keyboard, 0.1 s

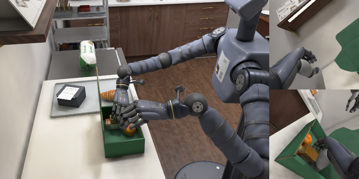R -70 773 946, -31 93 -20, 22 -14 -97, 51, tips 14 13 124, 21 79 126, 4 79 125, -13 77 121, -28 79 109. L -19 535 619, -64 77 -3, 77 64 3, 22, tips 15 -28 125, 21 -65 125, 4 -65 125, -12 -66 122, -28 -68 109. Base. Camera 833, 0 54 84, 100 -1 0

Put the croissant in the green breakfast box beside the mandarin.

L> x1
